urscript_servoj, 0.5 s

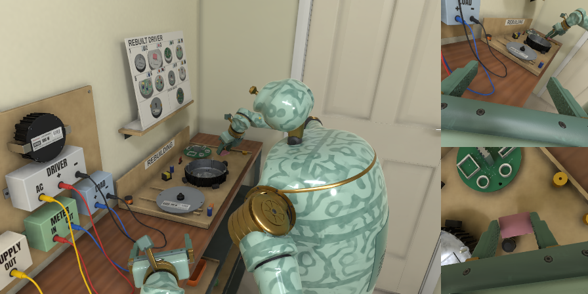R joints 76 72 -58 113 -149 94 26, 568 -406 70, 50 -13 -86, -26 -97 0, 49. L joints -40 34 61 144 -69 66 -71, 329 300 148, 63 -75 -19, -75 -65 10, 110. Torso joints 202. Base. Camera -96 767 677, 46 -79 -40, -86 -51 3
servoj([1.3230, 1.2653, -1.0081, 1.9800, -2.6025, 1.6401, 0.4549]) # right
rq_move(141) # right
servoj([-0.6938, 0.5893, 1.0626, 2.5118, -1.2038, 1.1519, -1.2344]) # left
rq_move(0) # left
set_torso([0.202])
set_base([0.000, 0.000, 0.0000])

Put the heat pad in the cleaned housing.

servoj([1.4219, 1.1418, -1.0160, 2.1435, -2.5847, 1.7709, 0.3326]) # right
rq_move(149) # right
set_base([0.000, 0.000, -0.0001])
